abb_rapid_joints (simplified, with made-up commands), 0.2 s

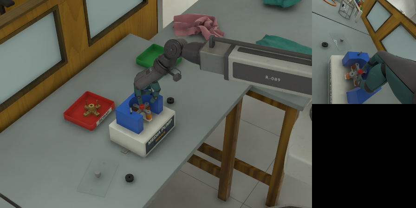R joints -6 84 67 26 -57 -48, 660 147 162, 0 0 -100, 71 70 0, 11, tips 16 27 122, 15 69 123, 6 36 86, -9 32 78, -19 32 70. Torso joints 697. Base. Camera -128 1194 1337, 43 -60 -67, -82 -57 -2
MoveAbsJ [-6.2,84.3,67.4,26.4,-56.7,-47.8], v10, fine, tool0;
g_MoveTo 10.8;
Set_thumb [15.5,26.7,121.6];
Set_index [15.0,68.9,122.9];
Set_middle [6.3,36.1,86.3];
Set_ring [-9.0,31.6,77.9];
Set_little [-18.7,32.3,70.3];
Set_torso [696.7];
Set_base [0.0,0.0,0.0];

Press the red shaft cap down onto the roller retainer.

MoveAbsJ [-5.7,83.5,64.0,26.8,-56.2,-48.7], v80, fine, tool0;
g_MoveTo 11.6;
Set_thumb [14.5,25.7,121.6];
Set_index [15.2,69.7,122.9];
Set_middle [6.4,36.2,86.0];
Set_ring [-9.1,31.6,77.4];
Set_little [-18.0,32.0,70.1];
